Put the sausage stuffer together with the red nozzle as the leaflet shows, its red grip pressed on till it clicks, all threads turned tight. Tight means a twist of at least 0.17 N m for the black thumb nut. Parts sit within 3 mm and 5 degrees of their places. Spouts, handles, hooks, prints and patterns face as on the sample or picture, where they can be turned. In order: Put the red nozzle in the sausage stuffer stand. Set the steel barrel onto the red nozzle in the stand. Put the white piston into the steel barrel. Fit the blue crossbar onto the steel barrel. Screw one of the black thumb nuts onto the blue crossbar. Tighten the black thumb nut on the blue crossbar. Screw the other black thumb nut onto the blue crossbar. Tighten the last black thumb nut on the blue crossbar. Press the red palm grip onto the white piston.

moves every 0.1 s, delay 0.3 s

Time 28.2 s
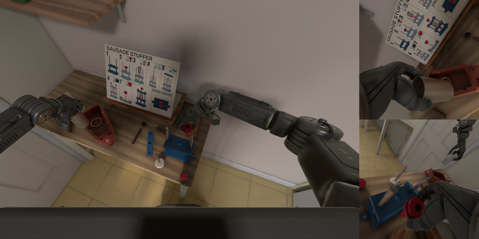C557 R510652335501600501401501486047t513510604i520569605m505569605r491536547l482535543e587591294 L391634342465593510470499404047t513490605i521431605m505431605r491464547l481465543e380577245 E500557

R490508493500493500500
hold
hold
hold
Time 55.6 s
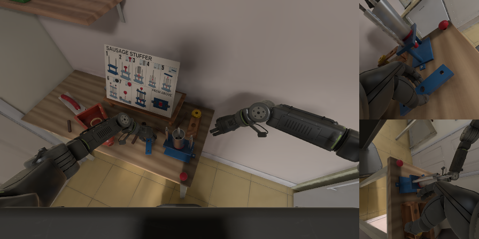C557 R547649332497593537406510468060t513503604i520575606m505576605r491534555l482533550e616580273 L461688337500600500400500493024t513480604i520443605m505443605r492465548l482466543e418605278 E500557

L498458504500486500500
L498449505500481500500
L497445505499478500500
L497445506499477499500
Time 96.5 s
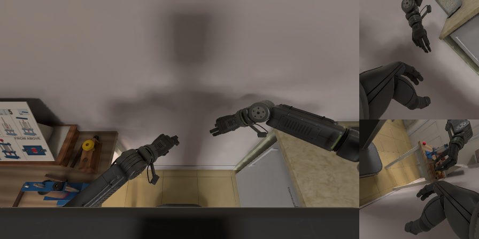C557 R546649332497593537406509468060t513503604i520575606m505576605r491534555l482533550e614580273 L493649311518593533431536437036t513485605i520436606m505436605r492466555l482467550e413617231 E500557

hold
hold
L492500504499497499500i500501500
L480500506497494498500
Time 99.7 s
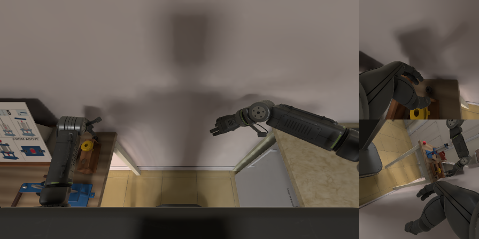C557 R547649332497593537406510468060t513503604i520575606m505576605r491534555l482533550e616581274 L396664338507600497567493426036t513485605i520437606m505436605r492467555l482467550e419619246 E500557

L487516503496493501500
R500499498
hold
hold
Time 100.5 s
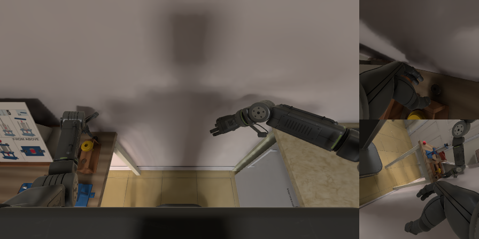C557 R547649332497593537406510468060t513503604i520575606m505576605r491534555l482533550e616580274 L384678341510598484581482444036t513485605i520437606m505436605r492467555l482467550e420614263 E500557

L500515502
L500520503
L501524502
L502525501
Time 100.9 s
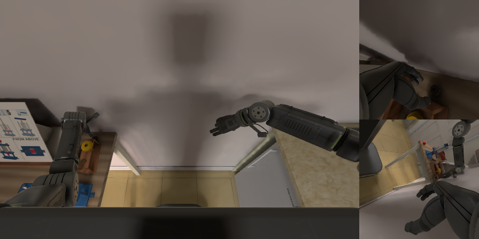C557 R547649332497593537406510468060t513503604i520575606m505576605r491534555l482533550e616580274 L384679341510598484581482444036t513485605i520437606m505436605r492467555l482467550e420614264 E500557

L503523500
L502520499
L502514499
L501509499
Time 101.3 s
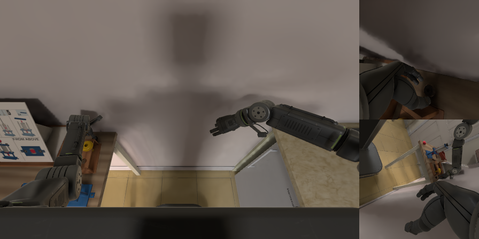C557 R547649332497593537406510468060t513503604i520575606m505576605r491534555l482533550e616580274 L385687342510598484581482444036t513485605i520437606m505436605r492467555l482467550e422613268 E500557

hold
hold
L500500498
hold
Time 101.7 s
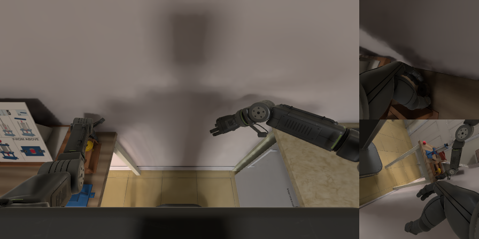C557 R547649332497593537406510468060t513503604i520575606m505576605r491534555l482533550e616580274 L385692342510598484581482444036t513485605i520437606m505436605r492467555l482467550e423611272 E500557

hold
L500499499
Lt500497500i500504500m500503500
Lt500495500i500507500m500505500
hold
Lt500495500i500507500m500505500
Lt500496500i500507500m500505500
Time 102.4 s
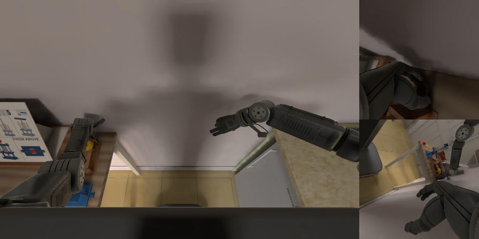C557 R547649332497593537406510468060t513503604i520575606m505576605r491534555l482533550e616580274 L385693342510598484581483444032t513484605i520439606m505438605r492467555l482467550e423611272 E500557

Lt499500500i500502499m500505500
Lm500503500
Lt500493498i499505498m500501499
Lt501486497i499507499m500502498r500500498l500500498
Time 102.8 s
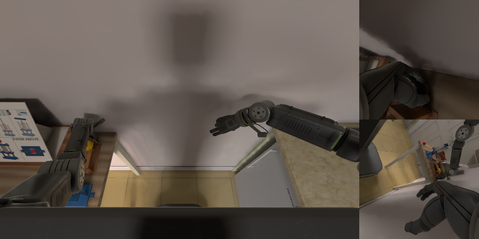C557 R547649332497593537406510468060t513503604i520575606m505576605r491534555l482533550e616580274 L385693343510598484581483444023t513481605i521446606m505444605r492467555l482467550e423611272 E500557

Li499507499m500503498
Lt502489498r500500497
Lt502490498i498508498l501500498
Lm500504499r500500498
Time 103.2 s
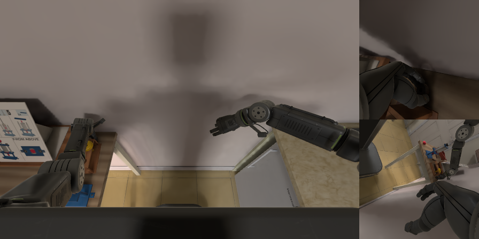C557 R547649332497593537406510468060t513503604i520575606m505576605r491534555l482533550e616580274 L385693342510598484581483444022t512479604i521446606m505444605r492467554l482467549e423611272 E500557

Lr500500498l501500498
hold
Lr500500498l500500498
hold
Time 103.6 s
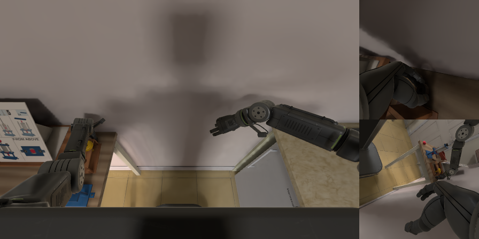C557 R547649332497593537406510468060t513503604i520575606m505576605r491534555l482533550e616580274 L385693343510598484581483444021t512479604i520446606m505444605r492467552l483467546e423611272 E500557

Lt502489497r499500498
L500497499i499509497m500505498l500499499
L499492499t502488497r500499498
L499485499r500499499
L498478498m500504499r500499499l500499499
L498473497t502487497r500499499
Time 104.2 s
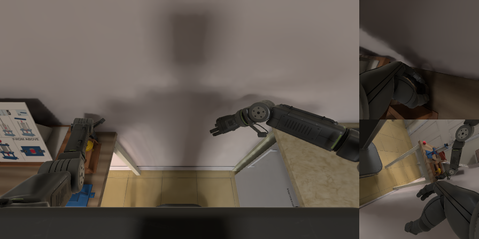C557 R547649332497593537406510468060t513503604i520575606m505576605r491534555l482533550e616580274 L385693342510598484581483444021t513479604i520446606m505444605r492467549l482467544e423611272 E500557

L497471496
L498472495t503486497i498509497m500505498r500499499
L498477495
L499482496r499499500
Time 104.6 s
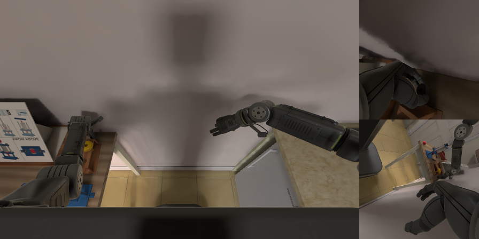C557 R547649332497593537406510468060t513503604i520575606m505576605r491534555l482533550e616580274 L385687342510598484581483444021t512479604i521447606m505444605r492466548l482466543e422613268 E500557

hold
hold
hold
hold
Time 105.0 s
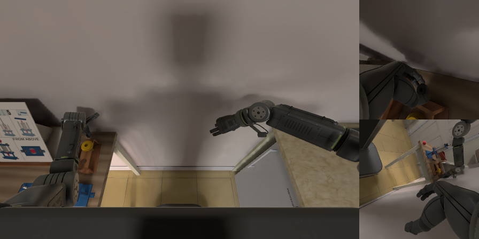C557 R547649332497593537406510468060t513503604i520575606m505576605r491534555l482533550e616580274 L384679341510598484581483444021t513479604i521447606m505445605r492465547l482465543e420614264 E500557

L504489497500502501500
L510479495501504501500
L525469489503509502500e498510470
L540465483505514502500e500513459
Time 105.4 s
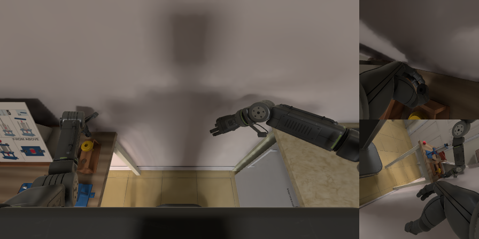C557 R547649332497593537406510468060t513503604i520575606m505576605r491534555l482533550e616580274 L384678341510598484581483444021t513479604i521447606m505445605r491464547l482465543e420614263 E500557

L554466476507518503500e502514450
L562469471508521503500
L565476467507523502500
L566482465505524501500
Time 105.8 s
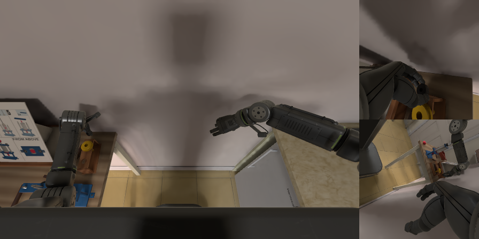C557 R547649332497593537406510468060t513503604i520575606m505576605r491534555l482533550e616580274 L392668338506599487575487435021t513479604i521447606m505445605r491464547l482465543e420617255 E500557

L566489463502525500500
L566494462500525500500
L565499460499525499500
L563503457497525499500t501486497i498510497m500504499
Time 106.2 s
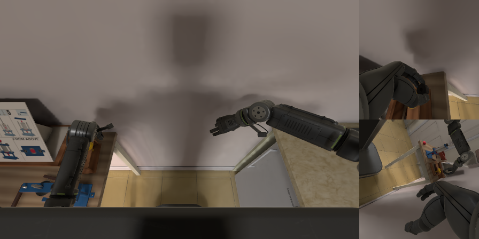C557 R547649332497593537406510468060t513503604i520575606m505576605r491534555l482533550e616580274 L413660329500600494556495417021t513479604i521447606m505445605r491464547l482465543e421620238 E500557

L560507454495524499500
L557511451492523499500
L554514450491521499500
L549515450492519499500e500493476
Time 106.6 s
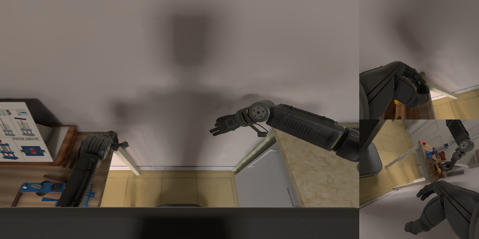C557 R547649332497593537406510468060t513503604i520575606m505576605r491534555l482533550e616581274 L434660316498600493531494405021t513479605i520447606m505444605r491464547l482465543e423620225 E500557

L540513457494515499500
L529510466496510499500
L517507479498506499500
hold
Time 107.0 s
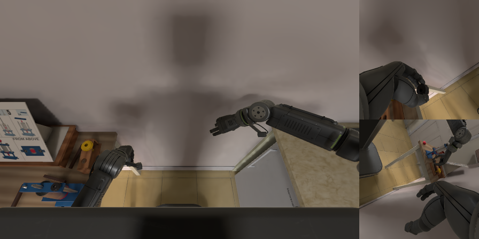C557 R547649332497593537406510468060t513503604i520575606m505576605r491534555l482533550e616581274 L451664300495599485509486401021t512479605i520447606m505444605r491464547l482465543e424619216 E500557

hold
hold
hold
B499500501
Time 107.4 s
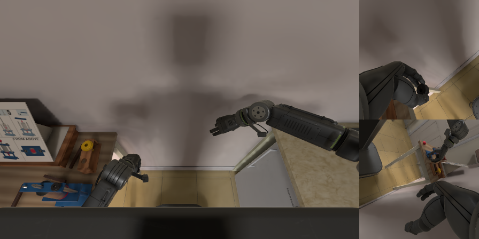C557 R547649333497593537406510468060t513503604i520575606m505576605r491534555l482533550e615581274 L457666294495598483501483401021t512479605i520447606m505444605r491464547l482465543e424617211 E500557

B493501506
B482503515
B468506525
B456507535
B447508543
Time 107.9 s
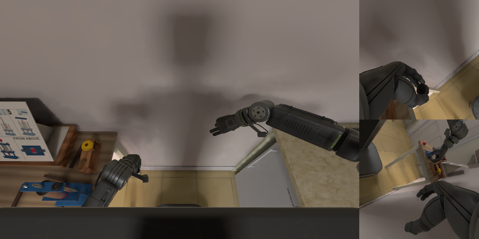C557 R547649332497593537406510468060t513503604i520575606m505576605r491534555l482533550e615580273 L457666293495598483501483401021t512479605i520447606m505444605r491464547l482465543e424617210 E500557

B441508549
B437509552
L501500501 B436508553
B439508551
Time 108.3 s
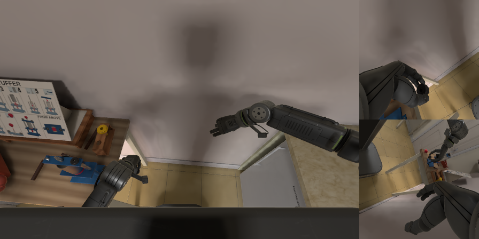C557 R547649331497593537406510468060t513503604i520575606m505576605r491534555l482533550e616580273 L457666293495598483501483401021t512479605i520447606m505444605r491464547l482465543e424617209 E500557

B444507546
B452507539
B463506531
B476504521
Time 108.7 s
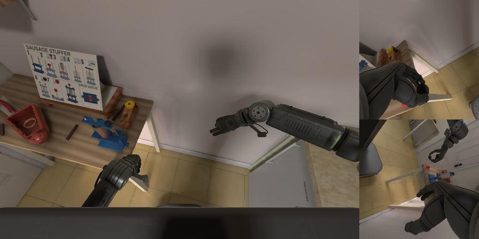C557 R547649333497593537406510468060t513503604i520575606m505576605r491534555l482533550e616581275 L457666294495598483501483401021t512479605i520447606m505444605r491464547l482465543e425617211 E500557

B489502510
hold
Lt503486496i498511496
hold
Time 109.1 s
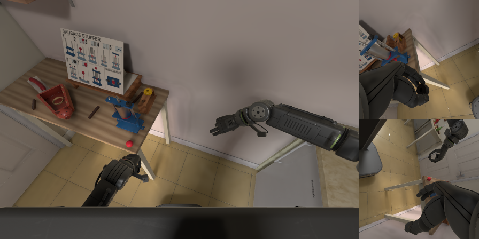C556 R547648333497593538406510468060t513503604i520575606m505576605r491534555l482533550e616581277 L457666295495599484501484401021t512479605i520447606m505444605r491464547l482465543e425617213 E500557

hold
hold
hold
hold
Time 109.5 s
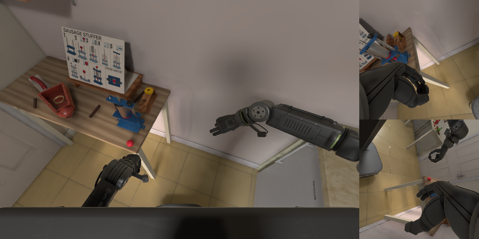C557 R547649332497593537406510468060t513503604i520575606m505576605r491534555l482533550e615581273 L457666293495598483501483401021t513479605i520447606m505444605r491464547l482465543e424617210 E500557

hold
hold
hold
hold
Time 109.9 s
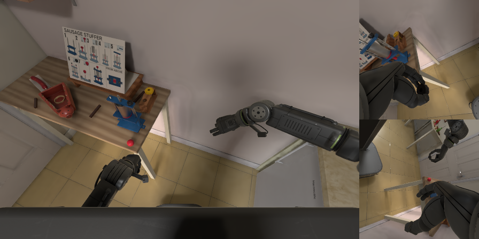C557 R547649333497593537406510468060t513503604i520575606m505576605r491534555l482533550e616581275 L457666294495598483501483401021t513479604i520447606m505445605r491464547l482465543e424617212 E500557

L493494502
L486488507501500500500
L474478515502500500500
L466470521504500500500
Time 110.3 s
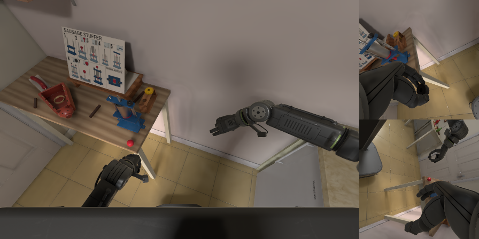C557 R547649332497593537406510468060t513503604i520575606m505576605r491534555l482533550e616581274 L457666294495598483501483401021t513479604i520447606m505445605r491464547l482465543e424617211 E500557

L460463527506500500500
L459459531508500500500
L461458534508501500500
L463458536508501500500
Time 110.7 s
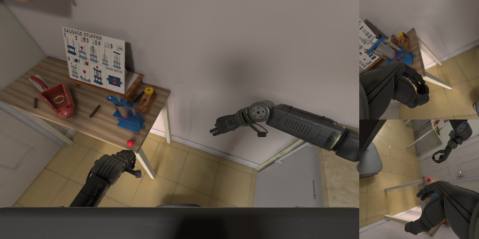C557 R547649332497593537406510468060t513503604i520575606m505576605r491534555l482533550e615581274 L450661298495599485501485401021t513479604i520447606m505445605r491464547l482465543e419616213 E500557

L465458539506500501500e468486535
L467458541504500501500e457475545
L468460544e450463553
L470463548e452456556
